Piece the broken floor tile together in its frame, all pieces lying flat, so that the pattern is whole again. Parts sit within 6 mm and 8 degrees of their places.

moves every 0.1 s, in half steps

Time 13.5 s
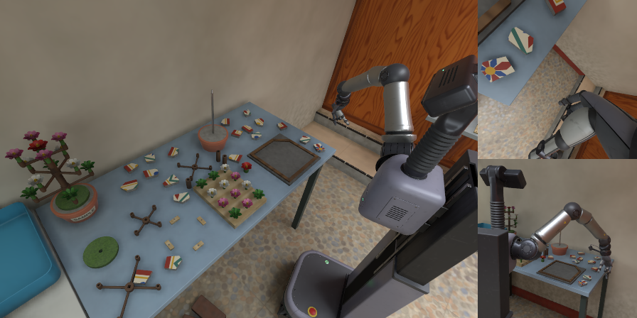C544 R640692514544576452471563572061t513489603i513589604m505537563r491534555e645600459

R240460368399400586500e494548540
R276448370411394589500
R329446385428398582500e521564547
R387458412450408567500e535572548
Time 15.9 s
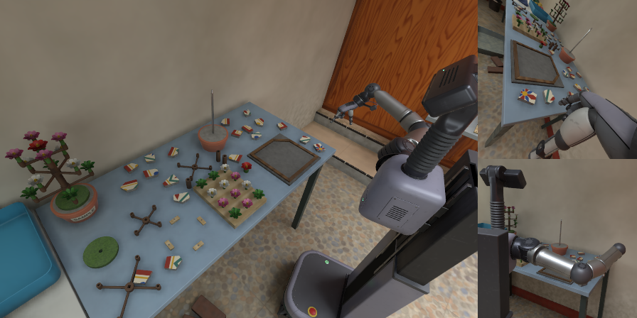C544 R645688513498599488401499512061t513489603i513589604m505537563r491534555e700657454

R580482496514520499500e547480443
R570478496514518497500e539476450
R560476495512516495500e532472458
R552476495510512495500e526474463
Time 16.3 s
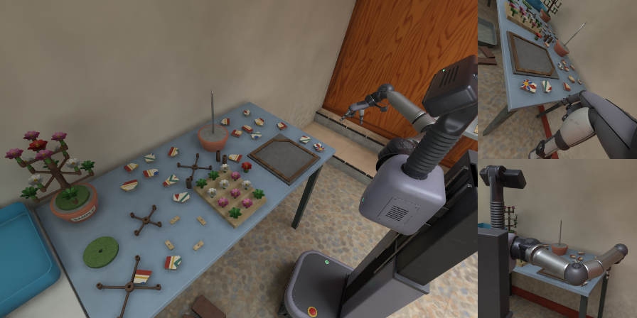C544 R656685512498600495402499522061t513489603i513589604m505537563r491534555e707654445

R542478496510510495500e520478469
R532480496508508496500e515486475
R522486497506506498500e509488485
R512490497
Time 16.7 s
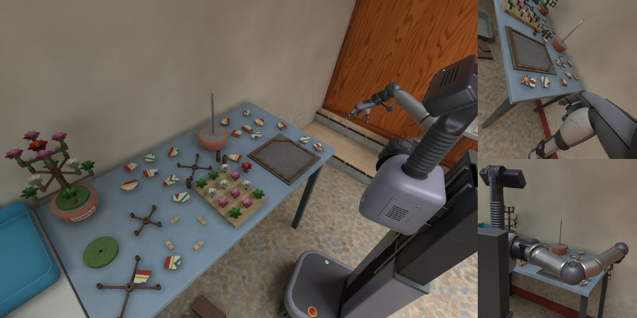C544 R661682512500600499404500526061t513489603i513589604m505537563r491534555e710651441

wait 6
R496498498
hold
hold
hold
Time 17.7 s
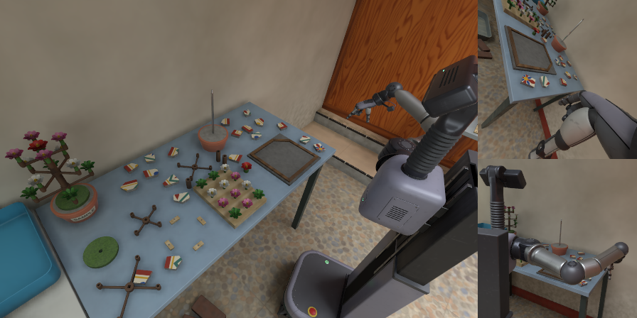C544 R662682512500600500404500527061t513489603i513589604m505537563r491534555e710650440

R488500503502512500500t500502501i500498501
R476502505502528500500t500504501i500497501
R462508510500552498500t500513503i500487503m501500498r500500499
R451516513500570498500t500503501i500498501m501500500r500500501
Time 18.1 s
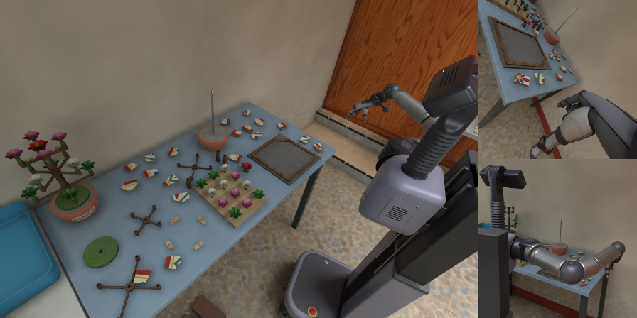C544 R658683513500600500409500542048t513497605i513579607m505537562r491534555e711649439

R445526517500586498500t500511502i500491502m500500499r500500499
R441532519502594500500t500497499i500506498m500500501r500500501e494458506
R437538520502598502500t500503500i500498500m500500499r500500499e487456519
R429544520502594502500t500494498i500507498m500500501r500500501e474468541
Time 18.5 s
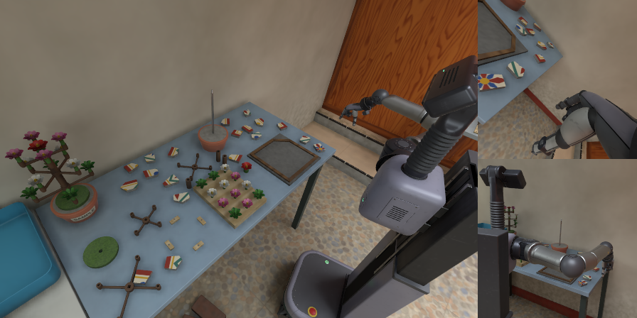C544 R650688516502600499441502580045t513499605i513577607m505537562r491534555e710643440

R407554527502572504500e454482571
R380560537504548502500t500495499e429504600
R354550548
R339530553
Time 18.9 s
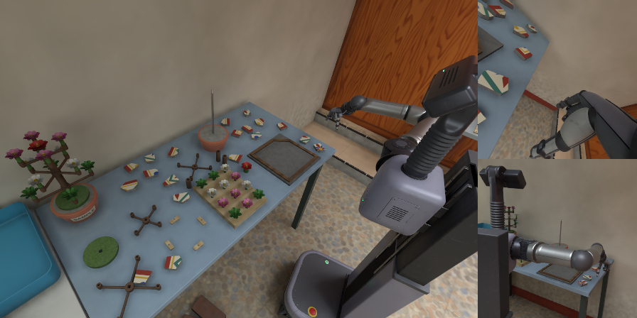C544 R632697523501600500464500593052t513494604i513581606m505537563r491534556e701642453

R329512556
R325502556
R329498554
R337498551
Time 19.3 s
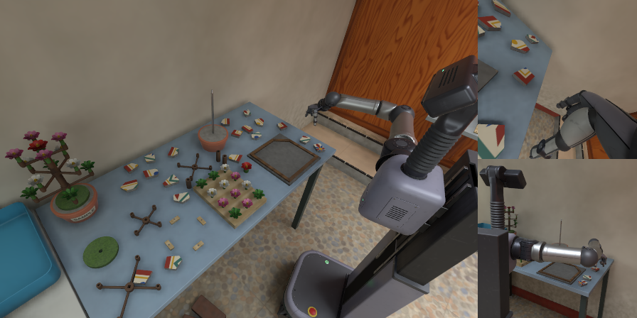C544 R605698532501600500464500593052t513494604i513581606m505537563r491534556e681648470

R362498542
R394498532
R435498518
hold
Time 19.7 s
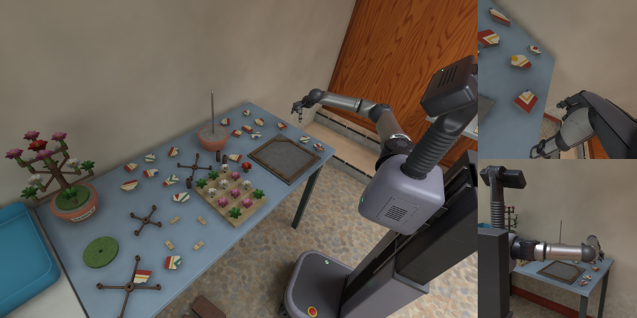C544 R589698537501600500464500593052t513494604i513581606m505537563r491534556e663651477

hold
R498498500500500502500
hold
hold
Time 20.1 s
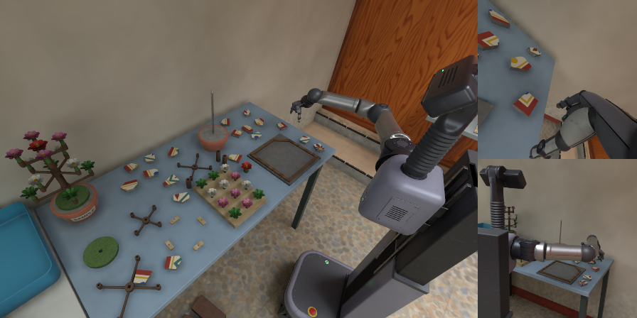C544 R588698538500600500464500593052t513494604i513581606m505537563r491534556e662651477

hold
B505495504
B514487511
B525477519
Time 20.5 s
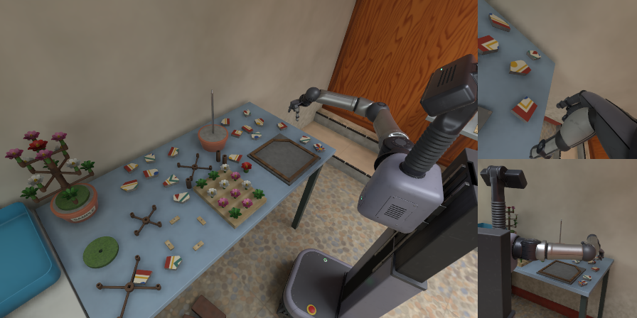C544 R584697540500600501463499593052t513494604i513581606m505537563r491534556e660651480

B534470526
B542464532
B547460535
B549457537
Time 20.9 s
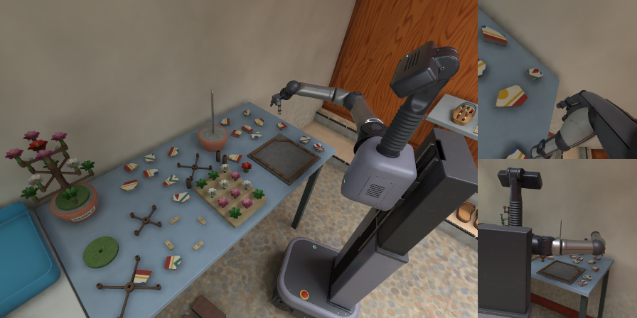C544 R559698557500600500454500589052t513494604i513581606m505537563r491534556e642651501

B548457537
B545460535
B540465531
B533471526
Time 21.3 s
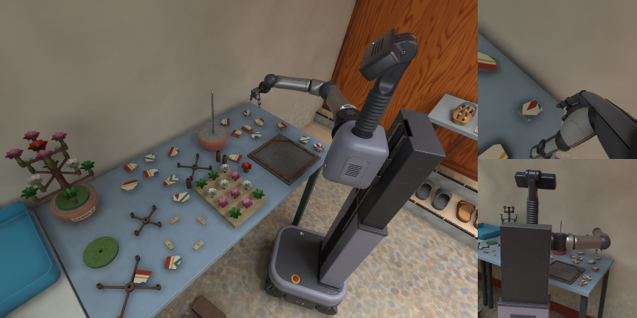C544 R532698571500600500446500584052t513494604i513581606m505537563r491534556e619651524

B524479519
B514488511
hold
hold
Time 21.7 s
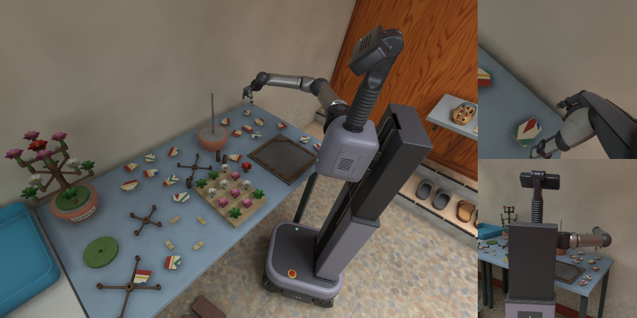C544 R524698574500600500443500582052t513494604i513581606m505537563r491534556e610651532

hold
hold
hold
hold
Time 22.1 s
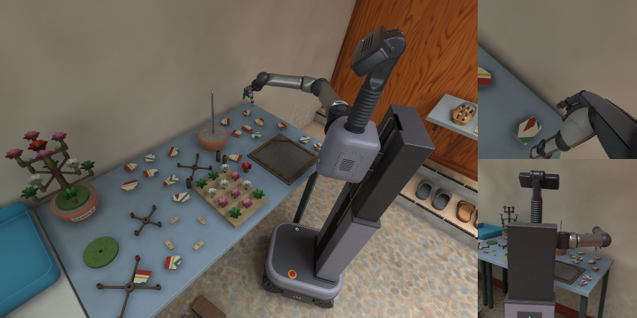C544 R524698573500600500443500582052t513494604i513581606m505537563r491534556e610651531

hold
hold
R500514498
R500530500
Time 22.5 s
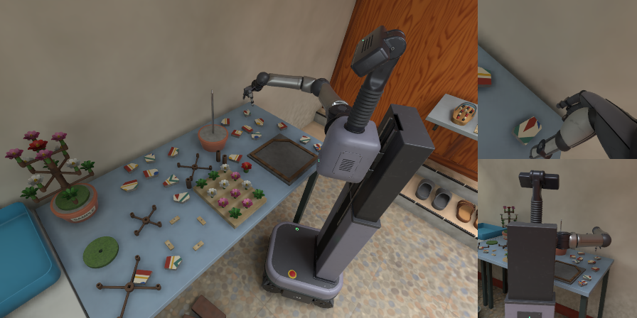C544 R524699573500600500443500583052t513494604i513581606m505537563r491534556e610651531

R502548500
R502554500
R502558500
R500558500500502500500
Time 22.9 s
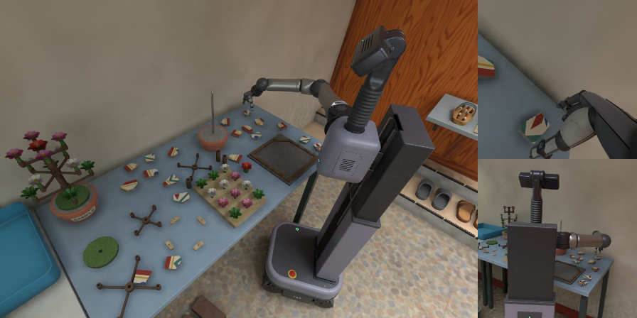C544 R524707574500600500444500583052t513494604i513581606m505537563r491534556e609652531

R500554500
R500548498
R500538498
R500526498
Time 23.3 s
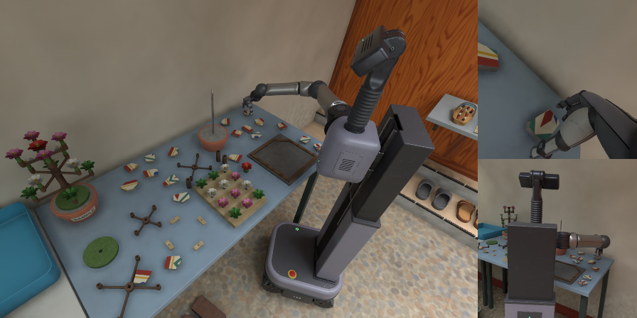C544 R524715574500600500444500583052t513494604i513581606m505537563r491534556e608654531

R500516498
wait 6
R502496498
hold
R504496498
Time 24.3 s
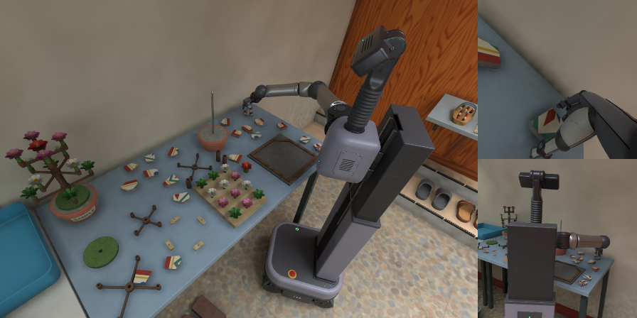C544 R524716574500600500444500583052t513494604i513581606m505537563r491534556e608654531

hold
hold
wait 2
R500502498
R502504496
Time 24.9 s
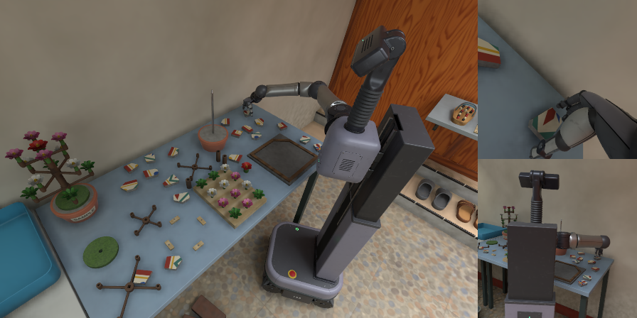C544 R525716574500600500444500583052t513494604i513581606m505537563r491534556e608654531

R502508496
R500510496
R500510498
R500510498
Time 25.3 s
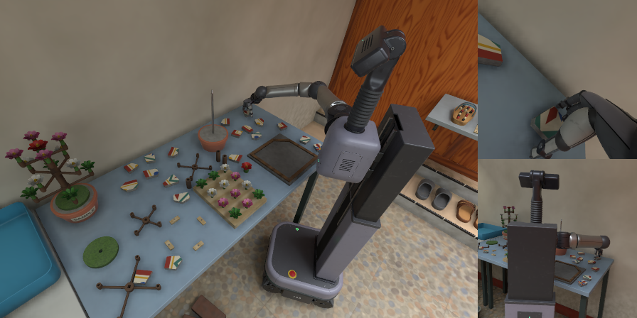C544 R525718574500600500444500583052t513494604i513581606m505537563r491534556e608655531

R500510498
R500512498
R500512498
R500512498
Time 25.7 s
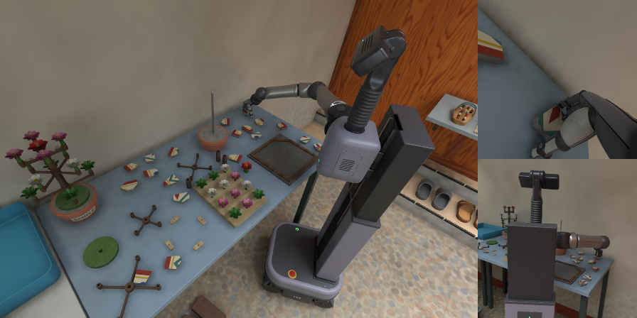C544 R525720574500600500444500583052t513494604i513581606m505537563r491534556e607655531

R502512498
R500498498i500505498
hold
Ri500505498
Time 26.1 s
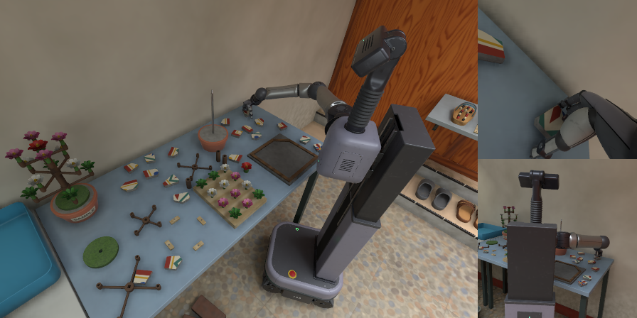C544 R525720573500600500444500583053t513494604i513582606m505537563r491534556e607655531

hold
Ri500505498
Ri500505498
R502498498t500504500i500502498
R500494498t500513500i500491499
R500490498t500513500
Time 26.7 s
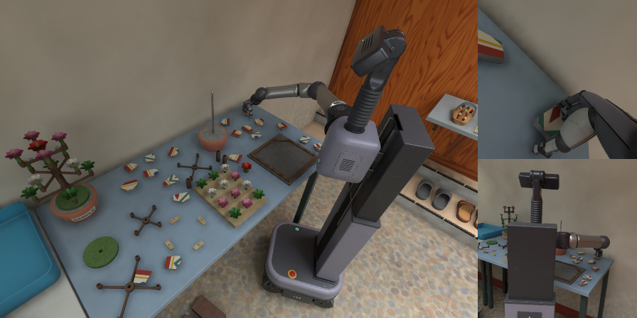C544 R525720573500600500444500583043t513502605i513578606m505537563r491534556e607655531

R500490498t500512500i500492499
Rt500512500i500490500
Rt500511500i500487500
R500494498t500501500i500498500
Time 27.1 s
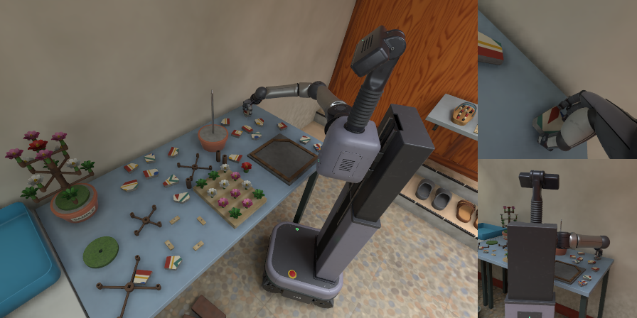C544 R525719573500600500444500583030t513510605i512570605m505537563r491534556e607655531

R500478498t500506500i501494500m500500498r500500498
R502456494500498500500t500512498i501488499m500500497
R507440482500480500500t501514498i501486499r500500497
R514434467500456500500t501515497i501485498m500500497
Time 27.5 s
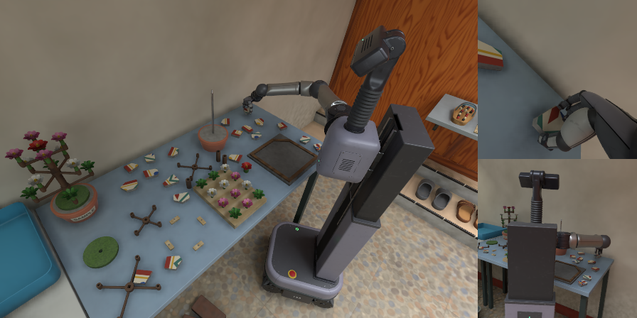C544 R525713572500600500440500580029t513511605i513570605m505537560r491534553e609653531

R523442449500434500500t501515498r500500498
R528456434500422500500m500500497r500500498
R532472424500414502500r500500498
R534482418500412502500
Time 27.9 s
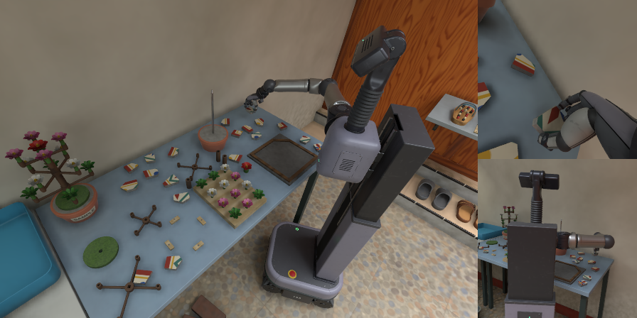C544 R529706563500600500413500550029t513511604i513570605m505537557r491534551e619650531

R535490416500410502500m500500497r500500498
R535494416500410500500
R535498416498410500500
R533498416498410500500m500501498r500501498
